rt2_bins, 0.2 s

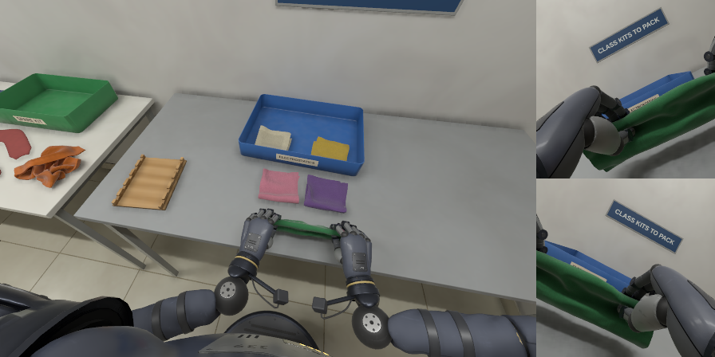R 399 -123 78, 71 23 -66, 68 0 73, 0, tips 15 45 122, 21 59 125, 4 56 124, -12 53 121, -27 55 109. L 401 41 77, 70 -25 -67, -69 1 -73, 0, tips 16 -43 122, 21 -60 125, 4 -55 124, -13 -57 120, -28 -56 109. Base. Head 10 52. Camera 124 13 641, 60 11 -79, 17 -98 0

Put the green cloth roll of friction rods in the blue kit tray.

0 129 128 130 128 129 128 255 128 128 128 128 128 128 128 128 128 128 128 128 128 128 128 129 128 130 128 129 128 255 128 128 128 128 128 128 128 128 128 128 128 128 128 128 128 128 128 128 128 128
